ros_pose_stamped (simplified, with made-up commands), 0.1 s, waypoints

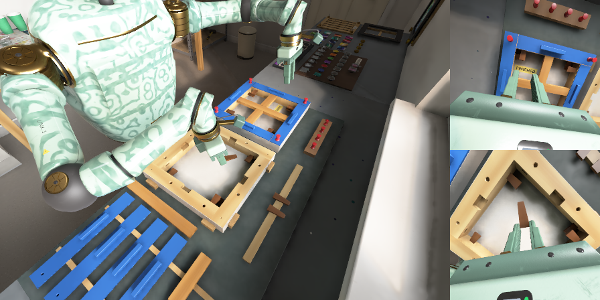R 496 -39 79, 17 21 -96, 81 -59 1, 19. L 523 368 163, 22 0 -98, -1 -100 0, 26. Base. Camera 720 -350 562, -36 54 -76, 82 57 1
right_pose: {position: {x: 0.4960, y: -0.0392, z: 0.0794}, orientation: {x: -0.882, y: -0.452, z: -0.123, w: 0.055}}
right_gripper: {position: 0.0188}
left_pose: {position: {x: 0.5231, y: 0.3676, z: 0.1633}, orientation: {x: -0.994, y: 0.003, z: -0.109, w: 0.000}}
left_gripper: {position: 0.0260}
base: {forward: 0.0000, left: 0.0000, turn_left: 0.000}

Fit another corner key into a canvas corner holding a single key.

right_pose: {position: {x: 0.4596, y: -0.0280, z: 0.0803}, orientation: {x: -0.831, y: -0.540, z: -0.112, w: 0.069}}
right_gripper: {position: 0.0000}
left_pose: {position: {x: 0.5233, y: 0.3674, z: 0.1636}, orientation: {x: -0.994, y: 0.009, z: -0.110, w: -0.001}}
base: {forward: 0.0000, left: 0.0002, turn_left: 0.001}
